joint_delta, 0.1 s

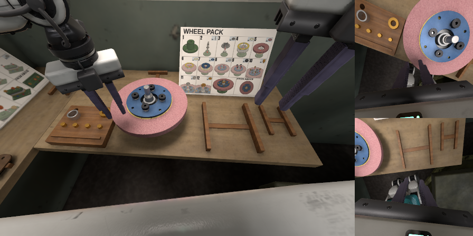R joints 148 52 -111 122 -47 96 90, 300 -211 303, 0 0 -100, -42 -91 0, 35. L joints 108 42 -93 113 -75 92 -88, 402 158 182, 1 0 -100, 37 -93 1, 30. Torso joints 384. Base. Head -5 54. Camera 143 -7 484, 58 -6 -81, -9 -100 0

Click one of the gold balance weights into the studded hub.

R500499500500500500500500 L485578488509475509480500 B500500500 E500500
